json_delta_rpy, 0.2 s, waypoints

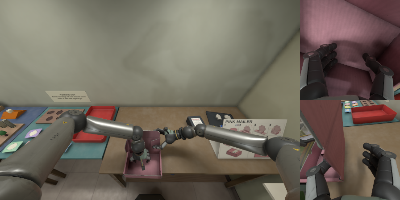R 471 -33 138, 2 88 -47, 100 -2 0, 69, tips 0 -46 145, 23 41 147, 0 41 146, -23 41 147. L 388 64 20, 1 -1 -100, -25 97 -1, 67, tips 0 42 145, 23 -41 146, 0 -42 146, -23 -41 146. Base. Head 0 41. Camera 136 -2 801, 75 0 -66, 0 -100 0

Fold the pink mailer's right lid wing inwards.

{"right": {"position": {"x": -7.1, "y": -6.0, "z": 0.8}, "rotation": {"roll": -0.1, "pitch": 0.0, "yaw": -0.2}, "grip": 0.52, "thumb": {"thumb_x": 0.0, "thumb_y": 4.1, "thumb_z": 0.0}, "index": {"index_x": 0.0, "index_y": -0.6, "index_z": 0.2}, "middle": {"middle_x": 0.0, "middle_y": 0.4, "middle_z": 0.1}, "ring": {"ring_x": 0.0, "ring_y": 0.4, "ring_z": 0.1}}, "left": {"position": {"x": -0.1, "y": 1.8, "z": -9.7}, "rotation": {"roll": 0.2, "pitch": -0.4, "yaw": 0.1}, "grip": 0.54, "thumb": {"thumb_x": 0.0, "thumb_y": 2.6, "thumb_z": 0.5}, "index": {"index_x": 0.0, "index_y": -8.5, "index_z": 0.6}, "middle": {"middle_x": 0.0, "middle_y": 2.0, "middle_z": 1.0}, "ring": {"ring_x": 0.0, "ring_y": -0.1, "ring_z": -0.1}}, "base": {"forward": 0.1, "left": 0.0, "turn_left": 0.0}, "head": {"pan": 0.0, "tilt": 0.1}}
